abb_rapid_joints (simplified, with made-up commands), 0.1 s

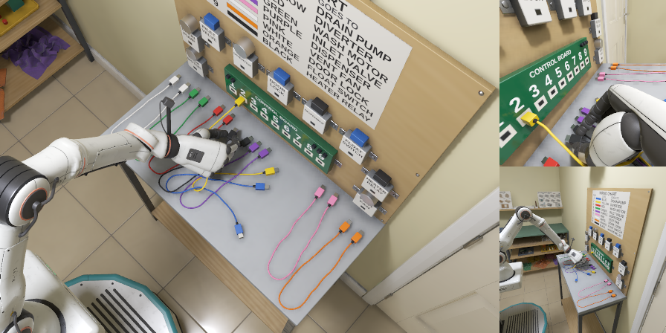R joints -14 35 109 94 -45 26, 770 38 47, 69 16 -71, 19 -98 -3, 3, tips 20 50 176, 23 84 178, 9 64 90, -14 59 80, -31 59 72. Torso joints 493. Base. Camera 362 -459 1368, 27 27 -92, 69 -72 -1
MoveAbsJ [-14.3,34.8,109.2,93.6,-44.7,26.4], v10, fine, tool0;
g_MoveTo 2.6;
Set_thumb [20.1,49.8,176.2];
Set_index [23.1,83.5,178.3];
Set_middle [9.4,63.8,89.7];
Set_ring [-14.3,59.4,79.7];
Set_little [-31.1,59.3,72.1];
Set_torso [492.9];
Set_base [0.0,0.0,0.0];

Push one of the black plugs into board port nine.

MoveAbsJ [-11.2,29.8,114.7,91.2,-43.7,27.1], v300, fine, tool0;
g_MoveTo 0.0;
Set_thumb [23.1,67.8,171.2];
Set_index [25.1,65.5,172.3];
Set_middle [9.4,63.9,89.4];
Set_ring [-14.3,61.4,78.7];
Set_little [-30.4,58.7,72.6];
Set_base [0.1,0.0,0.0];
